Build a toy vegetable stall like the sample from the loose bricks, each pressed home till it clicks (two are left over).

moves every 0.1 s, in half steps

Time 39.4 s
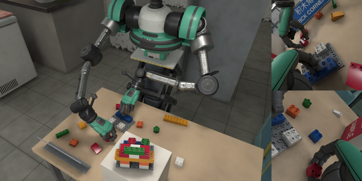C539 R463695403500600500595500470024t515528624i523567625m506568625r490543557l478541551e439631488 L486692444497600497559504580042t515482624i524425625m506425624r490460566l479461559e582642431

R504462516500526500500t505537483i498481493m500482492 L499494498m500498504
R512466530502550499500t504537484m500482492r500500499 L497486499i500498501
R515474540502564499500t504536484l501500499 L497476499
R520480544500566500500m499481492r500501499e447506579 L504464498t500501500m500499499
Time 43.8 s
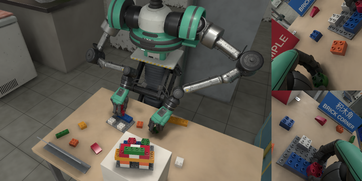C539 R480692441500600498440498420023t515529624i525566625m506567625r490543556l478541551e436654524 L524697416500600500581500559024t515473624i524434625m506433625r490459558l479460552e623615436

R499514503t502520494i498491498m500491497 Lt500487496i498507498r500499499l500499499
R499506503t499500500i500499500m500499500 Lt501484496i498508498l500499499
R498502501t500499500i500501500m500501500 Lt502480494i499510497m499510496r499499499
R500500500t500498500i500501500m500501500 L499500498t502474491i498512496m499512495r499499499
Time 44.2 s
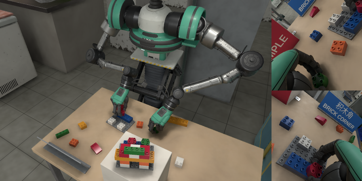C539 R480691441500600499440499420025t515527624i525567625m506568625r490543556l478541551e436654524 L524697416500600500581500559025t515474624i524434625m506434625r490459557l478459551e623615436

Rt500499500i500502500m500502500 Lt502473491i498513496m500513495r500498499
R498498501t500498500i500502500m500502500 Lt503472490i498513496
R496486497t500493500i500506500m500506500r500498503l500500502 L498490501t504465486i498517494m500517493r500499500
R493464495i499505500m500505500r500499503l500499503 L496474502t505463484i497518494m499518492
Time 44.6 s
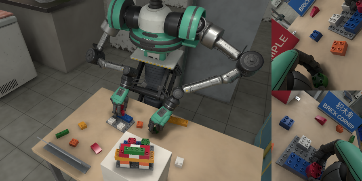C539 R479690441500600499440499420032t515524624i525571625m506572625r490543557l478541551e436654524 L524696416500600500581500559024t514473624i524435625m507434625r490457556l478458551e623614436

R472456479500496500500i499505500m500505500r500498507l501498506 L481460511500494500500m499519492
R438464454500492500500t500496500i499503500r500500504l500499504 L453454523499488498500e470514478
R410480431500488500500r500500504l500500502 L426458536499482498500e442538465
R398494421502486499500r500500502l500500502 L411466542499480498500e418556463
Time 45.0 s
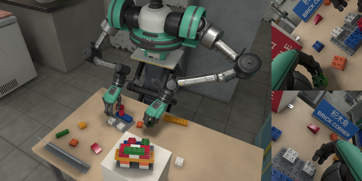C539 R468683432500600499444499417043t515518624i524576625m506577625r490542563l478540556e431649521 L515687420500600500576500565023t514472624i524434625m507433625r490457556l478458551e617617432

R395500421500486500500i500501500 L405474547499478498500e399566466
R395502421500488500500r500500502 L405476547496478497500e384566472
R395504421498488501500r500499502l500500501 L413484545496480497500e385558481
R395504421498486501500l500500501 L424500540499484498500
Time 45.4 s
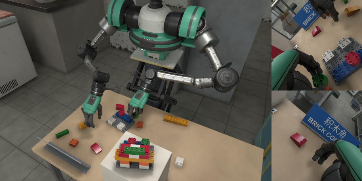C539 R449683417500600501451501413044t515517624i524576625m506577625r490541565l478540558e426642516 L498683429501600499566500575023t514472624i524434625m507433625r490457556l478458551e594631426

R398504421498486501500 L445516528500490500500
R401506424500488500500 L473528513
R421516439498490501500l501499501 L495524503
R454528461498492501500 L503512501
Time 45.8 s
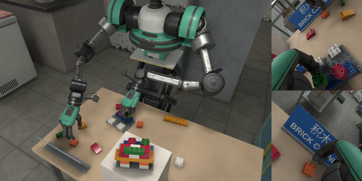C539 R426685400501600501460501408045t515517624i524577625m506577625r490540566l478539559e426637507 L488687434502600499561500579023t514472624i524434625m507433625r490457556l478458551e585636427

R480530484
R494518497
hold
L500500500i497519493
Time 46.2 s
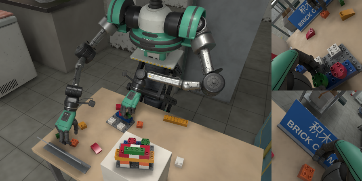C539 R423689398500600500462500408045t515517624i524577625m506577625r490540566l479539560e427637506 L488687434502600499561500579023t514472624i524434625m507433625r490457556l478458551e585636428

hold
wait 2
L501498502
hold
hold
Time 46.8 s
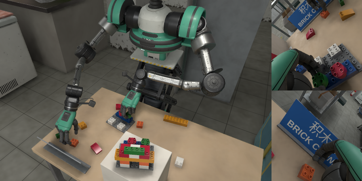C539 R423689398500600500462500408045t515517624i524577625m506577625r490540566l479539560e427637506 L488687434501600499561500579023t514472624i524434625m507433625r490457556l478458551e585636428

hold
L500504500499496498500
L500508500496492497500
L500510500497492499500
L500506500
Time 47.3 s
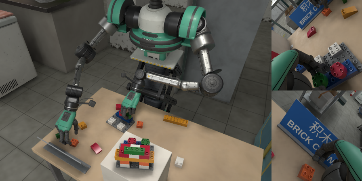C539 R423689398500600500462500408045t515517624i524577625m506577625r490540566l479539560e427637506 L488689434502600498558501582023t514472624i524434625m507433625r490457556l478458551e584637428

L501506502500500500500
L501506502
L503510501
L503514501
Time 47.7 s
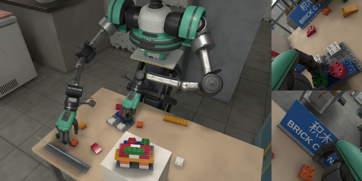C539 R423689398500600500462500408045t515517624i524577625m506577625r490540566l479539560e427637506 L489690434502600497558501582023t514472624i524435625m507433625r490457556l478458551e584638429

L503518501
L503522501
hold
Lt506463484
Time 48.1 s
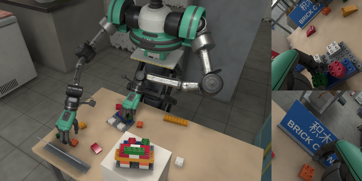C539 R423689398500600500462500408045t515517624i524577625m506577625r490540566l479539560e427637506 L489691434502600497558501582023t514472624i524435625m507434625r490457556l478458551e585638429

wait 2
L503508501t502480494i499510497m499510496
L500500500t499500500i500501500m500501500
L500498500t500501500i500499500m500499500
L498498501t500501500i499499500m500499500
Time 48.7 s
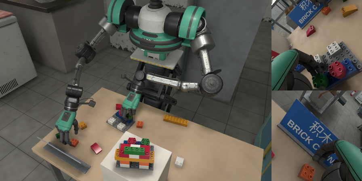C539 R423689398500600500462500408045t515517624i524577625m506577625r490540566l479539560e427637506 L488690434502600498558501582026t514474624i524434625m507433625r490457556l478458551e584638429

Lt500501500i499498500m500498500
L500492500t500502500i500497500m500498500
L507472496500496500500t501507500i500493500m500493500r500502503l500501503e501488490
Re496494500 L518456490501486502500t501503500i500496500m500497500e508482489
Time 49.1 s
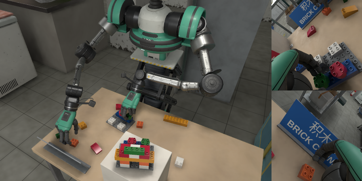C539 R423689398500600500462500408045t515517624i524577625m506577625r490540566l479539560e427637506 L489689434503600498558500582031t514476624i524431625m507430625r490457556l478458551e584637428

L552466469501464502500t501506500i500493500m500494500r500503504
L581492453502444504500i500496500r500501505l501502503
L572520461502448504500t500503500l501502503
L542534477501464502500m499499500r500500504l501501503
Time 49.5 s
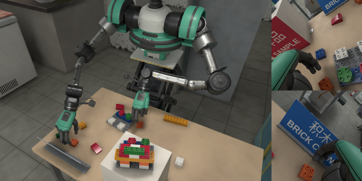C539 R423689398500600500462500408045t515517624i524577625m506577625r490540566l479539560e426636506 L502685426500600500529500596045t515483624i524423625m507423625r490460562l479461556e593636430

L515526490500482500500
L503510496r500500502l500500502
Lr500500502l500500502
hold
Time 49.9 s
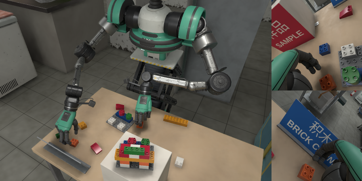C539 R423689398500600500462500408045t515517624i524577625m506577625r490540566l479539560e426636506 L503689425500600500521500598045t515483624i524423625m506423625r490460565l479461559e593637431

L501502502
L498510501
L496522500500498500500
L496530500
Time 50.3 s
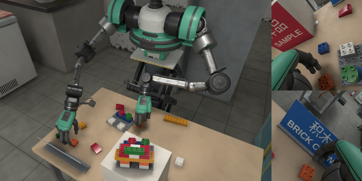C539 R423689398500600500462500408045t515517624i524577625m506577625r490540566l479539560e427636506 L503690425500600500521500598045t515483624i524423625m506423625r490460566l479461559e593638431

L498532501t500497500i500502500m500503500e496504502
L501526502t500492500i500508500m500509500
L502516499t500488500i500512500m500512500
L500508500t501491499i500504500m500504499r500500499
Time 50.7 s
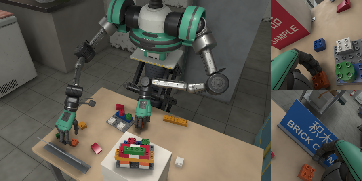C539 R423689398500600500462500408045t515517624i524577625m506577625r490540566l479539560e427636506 L503697425500600500520500598031t515476624i524430625m506431626r490460566l479461559e592639432

Lt500501500i500501500m500501500r500499500
Lt501490498i499505499m500506498r500500499
Lt502476492i498514496m500514495r500500497l500499498
Lt504463485i498520494m499520492l501500497
Lr500500497l501499497
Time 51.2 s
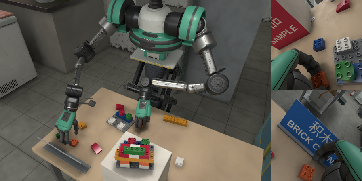C539 R423689398500600500462500408045t515517624i524577625m506577625r490540566l479539560e427636506 L503697425500600500520500598026t515474624i523433625m506433625r490460564l478461558e592639432

L500496500t504464485i498519494m499519492r500500497l501499498
L500482500r500500497l500500498
L497462499500502500500r500500497l500500498
L480440497500518500500
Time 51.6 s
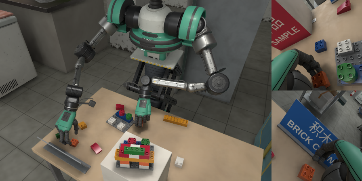C539 R423689398500600500462500408045t515517624i524577625m506577625r490540566l479539560e427636506 L503693425500600500521500598025t515474624i524433625m506433625r490460560l479460555e592638431

L460428494501534497500r500499497l500499498
L430442488501544497500
L407468485499546498500e444482473
L409498484499540498500r500499498l500499498e441490480
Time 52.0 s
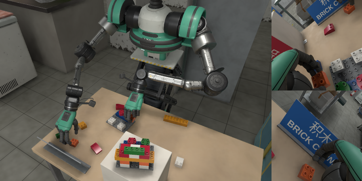C539 R423689398500600500462500408045t515517624i524577625m506577625r490540566l479539560e427636506 L490682423502600499548500588025t515474624i524433625m506433625r490459557l479459553e585634426

L424518487500532500500e451498490
L454530491501518502500
L482530496r499498499
L498522501
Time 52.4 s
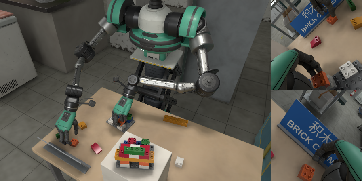C539 R423689398500600500462500408045t515517624i524577625m506577625r490540566l479539560e426637506 L479687421502600499560499580025t515474624i524433625m506433625r490458556l478458551e578635425

L501508502498500501500
hold
hold
R502508499 L502504499501500502500
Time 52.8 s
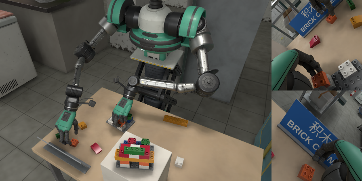C539 R423689398500600500462500408045t515517624i524577625m506577625r490540566l479539560e426636506 L479688421502600499560500580025t515474624i524433625m506433625r490457555l478458551e578635426

R504518498 L502508499
R504522498 L502508499501500502500
R502520499 L500506500
R500518500 L500506500
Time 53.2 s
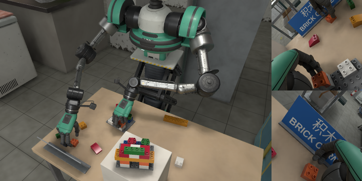C539 R423693397500600500462500408045t515517624i524577625m506577625r490540566l479539560e428638505 L479689421501600499560500580025t515474624i524433625m506433625r490457555l478458551e579636426

R500518500t500503500i500497500m500498500 L501508502
R500516500t500508500i500492500m500492500 L503512501
R500512500t500512500i500489500m500489500 L503518501
R500508500t500504500i500498500m500499500 L505522502
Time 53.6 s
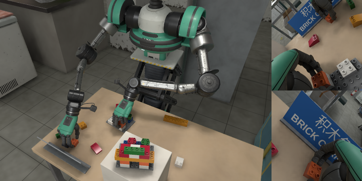C539 R423696398500600500462500408031t515524624i524569625m506570625r490540566l479539560e429638505 L479690421500600499560501580025t515473624i524433625m506433625r490457555l478458551e579636426

Rt501515496i499493498m500494498r500500498l500501498 L505522502
Rt503529490i498487496m500488495r500500497l500500497
Rt504536485i498481494m499482493l501500497
Rt504534486r500500497l501500497
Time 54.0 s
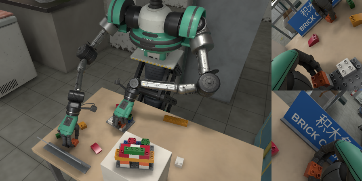C539 R424697398500600500462500408026t515528623i524568625m506569624r490540563l479539557e429639505 L479691421500600499560501580025t515473624i524433625m506433625r490457555l478458551e579636427

Rt504535485i498480494m499482493r500500497 L504520503
Rl500500498
Rr500500497l500500498
Rt504534486i497482494m499483494l500500498
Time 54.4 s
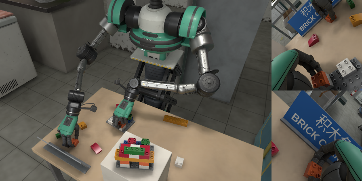C539 R423697398500600500462500408025t515528624i524568625m506568624r491540560l479539554e429639505 L479691421500600499560501580025t515473624i524433625m506433625r490457555l478458551e579636427

R498502496t504532487i497483494m499484494r500501497l500501498
Rt503530488i498484495m500485494l500501498
Rt503528490i498485496m500487495
Rt503527490r499501499l500501499
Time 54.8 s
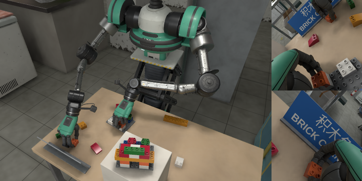C539 R423697397500600500462500408025t515527624i524568625m507568625r491541558l479540552e429639505 L479691421500600499560501580025t515473624i524433625m506433625r490457555l478458551e579636427

Rt503526491i498486496m499488495r499501499
Rt502525492i499487496m499488496l500501499 L503516501t502481494i499510497m500510496
Rt502524492r500501499 L501506502t499500500i500501500m500501500
Rm500489496 L501502502t500501500i500499500m500499500
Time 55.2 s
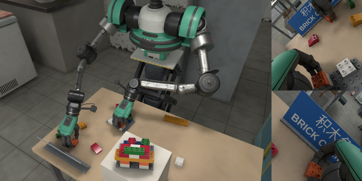C539 R423697397500600500462500408026t515527624i524567625m506568625r490542557l478541551e429639505 L479691421500600499560501580027t515474624i524433625m506433625r490457555l478458551e579636427

Rr500501499 L501500502t500501500i500498500m500499500
R501492502t504534486i498483495m500485494 L500500500t500501500i500498500m500498500
R504476503t504536485i498482494m499483493 L500498500t500502500i500498500m500498500
R519460514500502500500t504538484i497480494m499481493 L502486499500502500500t500506500i500495500m500494500r500502504l500501503
